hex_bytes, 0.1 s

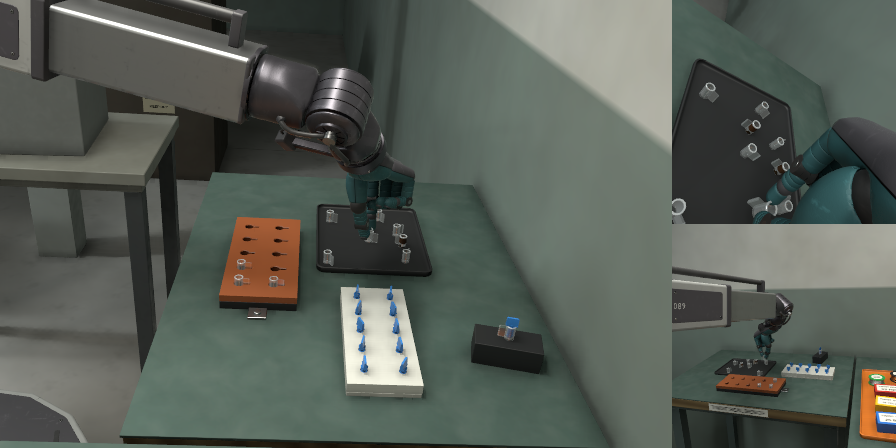R 80 424 809, 11 99 -5, 47 -1 88, 0, tips 22 36 123, 22 58 122, 6 29 74, -8 26 66, -19 29 67. Base. Camera 495, 3 46 89, 100 -7 0

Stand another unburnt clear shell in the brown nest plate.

83079C7F38368249D2FFF800800800800800800800800800800800800800800800800800800
